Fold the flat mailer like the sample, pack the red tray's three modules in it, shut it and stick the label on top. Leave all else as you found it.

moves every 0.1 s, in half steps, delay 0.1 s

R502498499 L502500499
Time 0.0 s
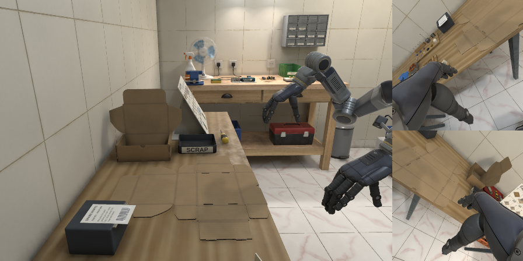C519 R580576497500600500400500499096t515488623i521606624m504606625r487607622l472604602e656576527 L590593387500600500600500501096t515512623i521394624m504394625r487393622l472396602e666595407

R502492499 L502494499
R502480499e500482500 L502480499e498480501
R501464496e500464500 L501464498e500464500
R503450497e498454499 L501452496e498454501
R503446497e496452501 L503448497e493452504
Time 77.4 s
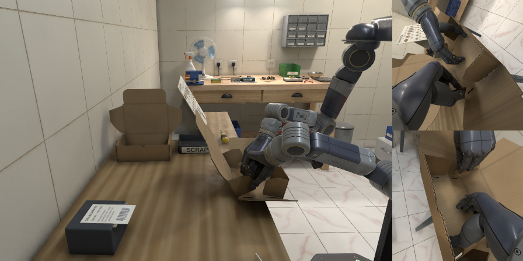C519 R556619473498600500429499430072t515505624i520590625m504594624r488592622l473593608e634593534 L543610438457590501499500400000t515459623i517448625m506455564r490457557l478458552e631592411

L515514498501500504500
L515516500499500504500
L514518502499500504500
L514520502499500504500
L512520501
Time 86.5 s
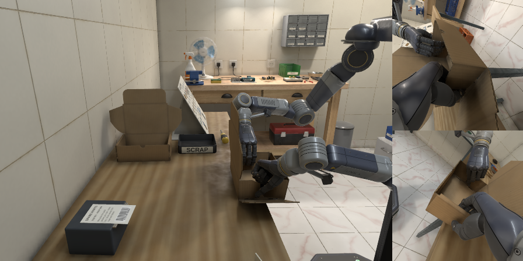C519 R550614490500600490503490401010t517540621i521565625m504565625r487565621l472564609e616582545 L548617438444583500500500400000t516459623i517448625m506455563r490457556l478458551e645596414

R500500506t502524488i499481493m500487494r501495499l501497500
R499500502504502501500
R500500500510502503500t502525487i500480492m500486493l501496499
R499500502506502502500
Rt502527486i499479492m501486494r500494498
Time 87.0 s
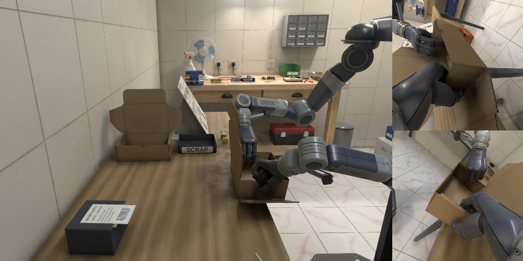C519 R550614490500599486504486401009t517541621i521565625m504564625r488564621l472563609e617583545 L548617438444583500500500400000t516459623i517448625m506455563r490457556l478458551e645596414

Lt506465480i509537474
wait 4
Rm501485493r501495499
hold
hold
R501502502t500514494i500489497m500492497r500497499l500499500
R502502501502502501500t499500500i500499500m499500500r499500500l499500500
R500502500t500499500i500502500m500502500r500502500l500502500
R501502498t500498500i500503500m500503500r500503500l500503500
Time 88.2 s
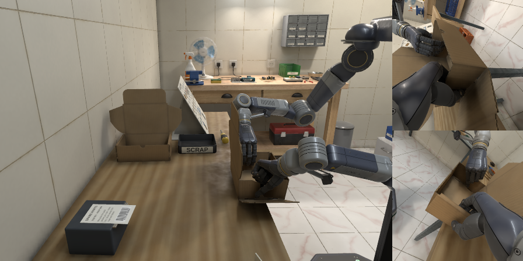C519 R550614490500599487504487401010t516540622i521565625m504565626r487564622l472563609e617582545 L548617438444583500500500400000t516459623i517448625m506455562r490457556l478458551e645596414

Rt500498500i500503500m500503500r500503500l500503500
R501500498t499499501i500496499m500497499r500499500l500498500
R500500500t501515495i499486496m500491497r500497499
Rt503530486i499479493m501487495r501495499
R501498502t504534482i499480493r501495499
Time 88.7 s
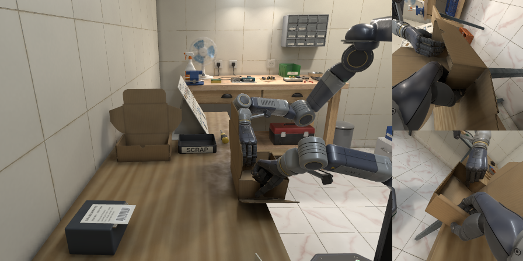C519 R550614490500599487503487401017t516536623i521567625m504567626r487567622l472565609e616583544 L548617438444583500500500400000t516459623i517448625m506455562r490457556l478458551e645596414

R502496501498500499500l500499500
R502496501496500499500t504527485m500493498r500497499
R501498502t504527485i499483494m500492498r500497499l500498500
R501498502498500501500i499482493m500491497l501497499
R501498502t504528484i500481493m500490497
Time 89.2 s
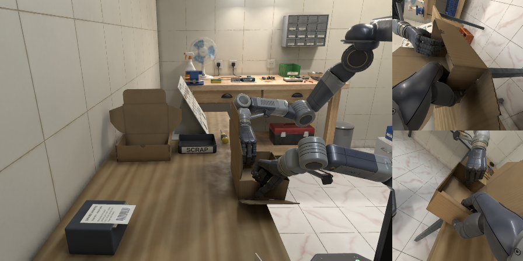C519 R550614490501599486503486401003t516544621i521562624m505562624r488562621l472563609e617583545 L548617438444583500500500400000t517459623i517448625m506455562r490457556l478458551e645596414

hold
hold
hold
R471498509 L473506507
R440498515 L443506514
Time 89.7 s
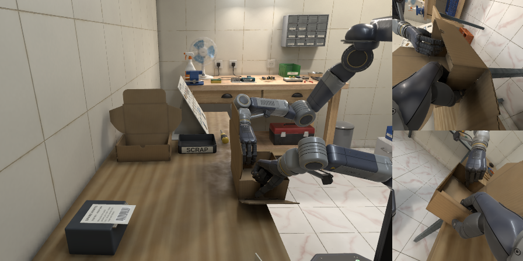C519 R550614490500599485503485401003t517543621i523561625m504561625r488562621l473563609e617583545 L548617438444583500500500400000t516459623i517448625m506455562r490457556l478458551e645596414

R426500516 L425506518
R432500515 L429506517t503473487i506530483
R461500508508502500500 L458504510t501490497i502511496
R490502499516502502500e483482502 Lt500501500i500499500
R503502495520502503500 L500504500t501502500i500498500
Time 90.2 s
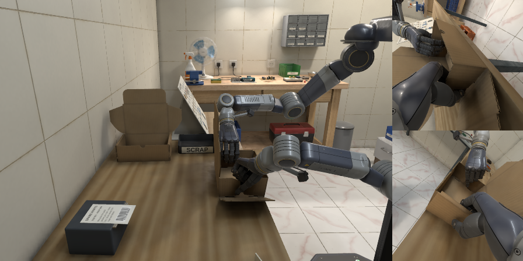C519 R535614494501599485503485401003t517543621i523561625m504561625r488562621l473563609e604573543 L533617442444583500500500400000t516459624i517448625m506455562r490457556l478458551e631593412

R505504495520502501500 L502502501t500499499i500500499
R503504497515502500500 L502486501t501500499i500500499
Rt504530483m500492497r500497499l499500500 L502462501t500505500i499494500m500500501r500500501l500500501
L506428500t499514500i498485500m500500504r500500503l500501504
L510406501500498500500t499514500m500501504r500501504l500501503
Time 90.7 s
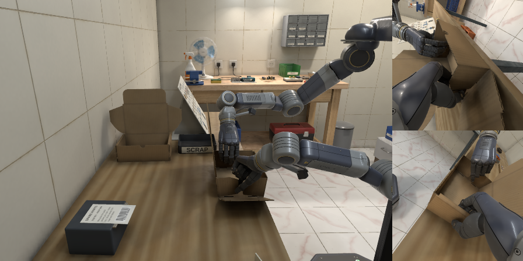C519 R535614494500600500502500400003t517542622i523560624m504561625r488561620l473561608e602571544 L532615442445583500500500400000t517462624i516445625m506455563r490457556l478458551e630592412

L514408508505490497500t499508500i499492500m500501507r500502507l501502505
L518424519508480492500t499503500i500497500m500500505r500501504l500500503
L523452529513468489500t499502501m500499504r500499503l500500503
L526480536516460486500t500501501m500500502r500500502l500500502
L527496540519456484500m500500502r500500502
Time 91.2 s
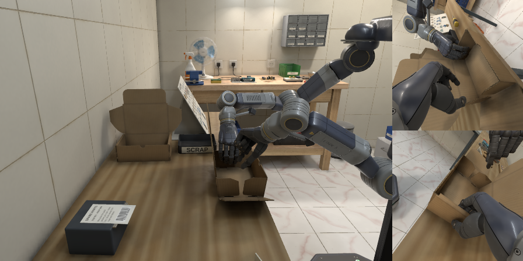C519 R535614494500600500502500400003t517542622i523560624m504561625r488561620l472561609e602571544 L536593445448585498511504401017t515475624i515431625m507456570r490459563l478460557e626591413

L529498541518454486500m500500502
L529498541518454486500m500500502r500501501l501500501
L527498538519454484500r500501501
L527498538521456485500m500500502
L527496538521456485500r500500501l500501501
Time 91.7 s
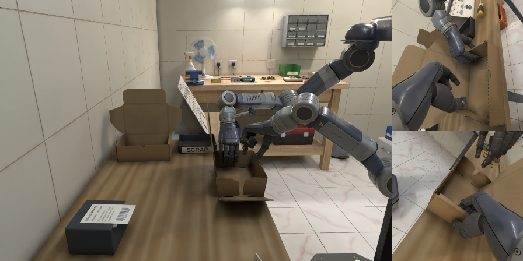C519 R535614494500600500502500400003t517542622i523560624m504561625r488561620l472561609e602571544 L544593455462592494551515416018t515476625i515430625m507456573r490459565l478460559e634593417

L527496538519454484500
L527498538519454484500
Rt504531482l501499500 L529498539519454484500
L526498542519456484500
L518506556516462488500
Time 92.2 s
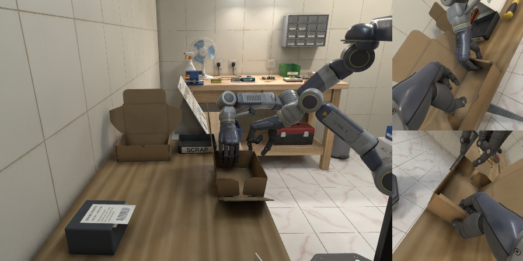C519 R535614494500600500502500400003t517542622i523560624m504561625r488561620l472561609e602571544 L552592467480598499586517452018t515476625i515430625m507456574r490460566l478461560e636594421

L510516573511472490500
L498524588505484495500
L489526590502494499500
R502504501500500500500 L491516558
L499504518
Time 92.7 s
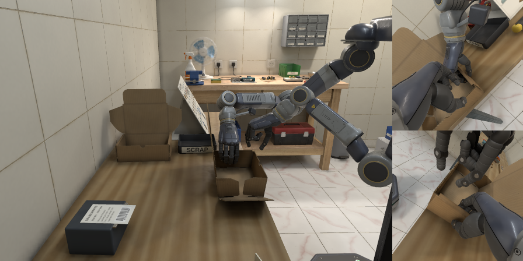C519 R535614494500600500502500400003t517542622i523560624m504561625r488561620l473561609e602571544 L554597487487599503595514473018t515476625i515430625m507456574r490460566l478461560e630591429

hold
hold
L501500498
hold
L502506499
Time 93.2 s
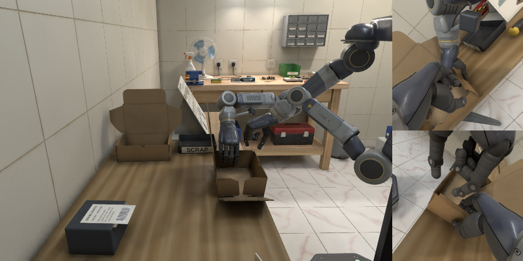C519 R535614494500600500502500400003t517542622i523561624m504561625r488561620l473561609e602571544 L553598490486599504595514473018t515476625i515430625m507456574r490460566l478461560e629591430

L504518499
L506526500
L506526500
Rt501517492i498491497m500496499r500498499 L504522499
Rt501500500i500499500m500499500r500499500 L505528497i500499501
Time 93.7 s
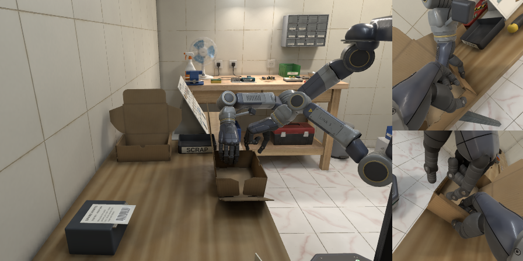C519 R535614494500600500502500400003t517542622i523561624m504561625r488561620l473561609e602571544 L554602490486599504595515473018t515476625i515431625m507456574r490460566l478461560e631592428

Rt500499500i500501500m500501500r500502500l500502500 L505534497
Rt500498500i501503500m500503500r500503500l500503500 L505540497
R502504501t500497500i501504500m500504500r500504500l500505500 L505546497
Rt500491501i500506500m500505500r500505500l500506500 L507552496496500491500
Rt499489501m500503500r500502501 L507556496i501497502
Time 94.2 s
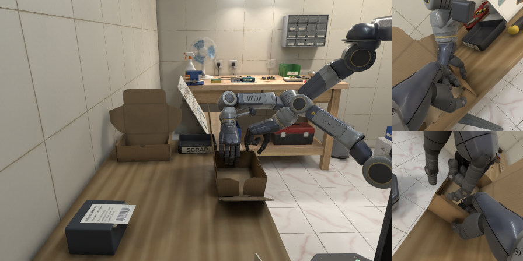C519 R535615494500600500502500400011t516538622i523565625m504565625r488565620l473565609e602571543 L554602490482598506595519474017t515476625i515432624m507456574r490460566l478461560e633592427

Rt499491501i498502500r500501501l500503500 L507560496
Rt499495501i499499500r500500501 L507562496
Rt499497501r500501500
R496502501i500499501
hold
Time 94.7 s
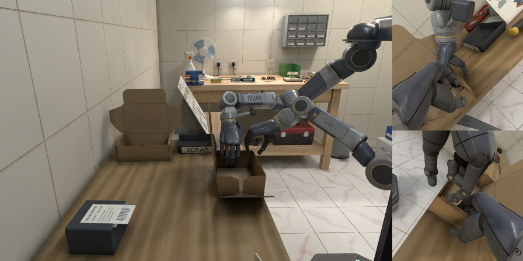C519 R535615494500600500502500400025t515527624i522567625m504567625r488567621l473569609e602571543 L554603490479598508594522474018t515476625i515430625m507456575r490460566l478461560e635593426

Li500497503
hold
hold
hold
Li501497501
R491504502
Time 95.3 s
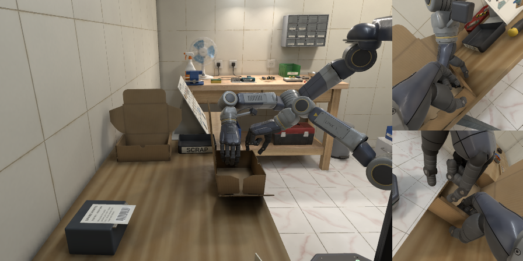C519 R536615494500600500502500400025t515527624i522567626m504567625r488567621l473569609e602571543 L554602490479597508594522474018t515476625i515430626m507456575r490460566l478461560e635593426

R489506503
hold
hold
Li500498501
hold
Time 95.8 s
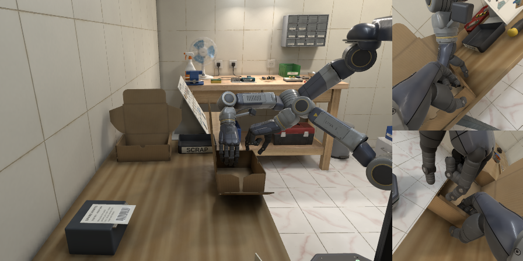C519 R535615494500600500502500400025t515527624i522567626m504567625r488567621l473569609e602571543 L554603491479597508594522474018t515476625i516430626m507456575r490460566l478461560e635593426

Rt500504500i499494499m500496500r500496500l500496500 L501548490i500499500
L497508487
Rt500504500i500494500m500495500r500496500l500496500 L493476486i500499500
Rt500504500i500501500m500495500r500496500l500496500 L494472492
Rm500495500r500496500l500496500 L502480499i499501500
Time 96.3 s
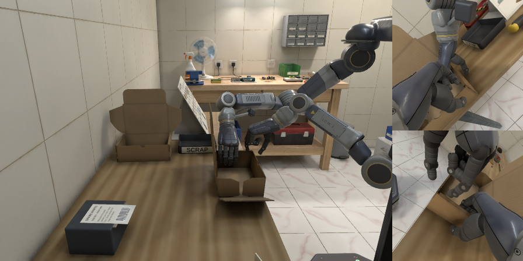C519 R534616494500600500502500400018t515530624i521563625m504563625r488564621l473565609e602571543 L554602489484599505595517473019t515476625i516428626m507456575r490460566l478461560e632592428

Rt500504500i500502500m500495500r500496500l500496500 Li500502500
Rt500504500m500495500r500496500l500496500
Rt500504500m500495500r500496500l500496500
Rt500502499i500498499m500499499r500496500
Rt502517493i500490497m501496497
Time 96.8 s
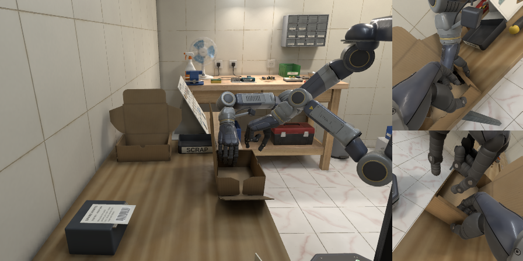C519 R534615495500600500502500400011t515534625i521564625m504557626r488558621l473559609e602571543 L554599489487599504595514473018t515476625i515430626m507456575r490460566l478461560e631591429

Rt504531485i499483494m501492495
Rt505537480i499481493m501489495r501494498
Rt504534481i499484493m500488494r501493497
Rt504533482i499483492m500487494l500499500
Ri499482492m501487494
